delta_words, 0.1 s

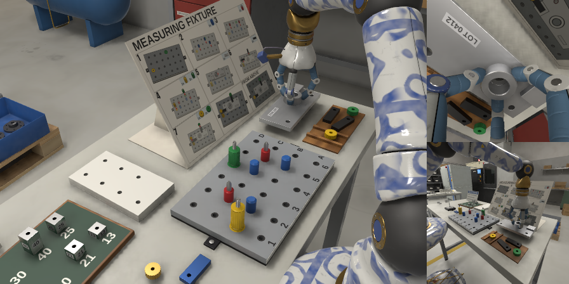R 204 540 928, 0 100 0, 37 0 93, 37, tips 0 -25 145, 23 14 146, -24 13 145. Base. Camera 593, 0 60 80, 100 1 0

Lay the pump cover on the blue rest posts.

R left 5 up 41 near 12 ccw 7 close 15t500527486i466480477m533483479 B500500500
